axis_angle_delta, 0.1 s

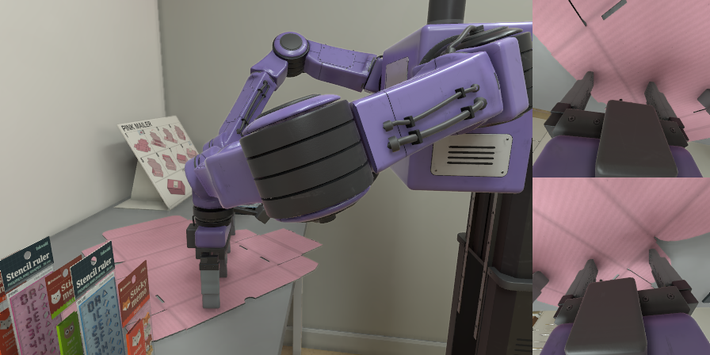R 477 -54 15, 0 0 -100, 12 -99 0, 94. L 445 157 15, 1 0 -100, 13 -99 0, 94. Base. Camera 267 735 358, 14 -96 -23, -99 -14 -1

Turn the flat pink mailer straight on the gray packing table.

right position: 0.9 -0.4 0.1; rotation: 0.14 -0.08 0.99 2.9
left position: -0.5 -0.5 0.2; rotation: -0.15 0.17 0.97 2.4; gripper: 9.4
base: 0.0 0.0 0.0
